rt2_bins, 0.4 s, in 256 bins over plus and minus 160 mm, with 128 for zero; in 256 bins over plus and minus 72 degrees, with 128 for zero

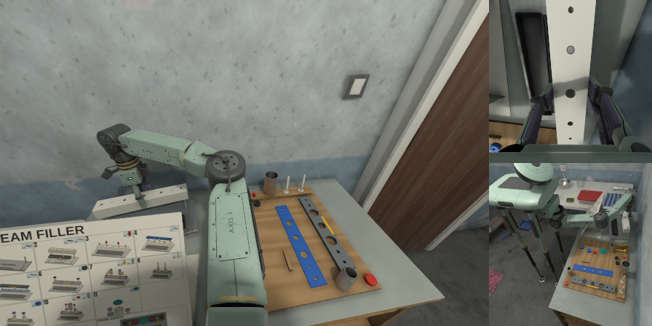R 757 294 898, 0 0 -100, 98 17 0, 52. Base. Head -9 34. Camera 244 -13 1361, 82 -12 -56, -15 -99 0

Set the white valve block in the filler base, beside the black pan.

0 128 128 120 128 128 128 171 128 128 128 128 128
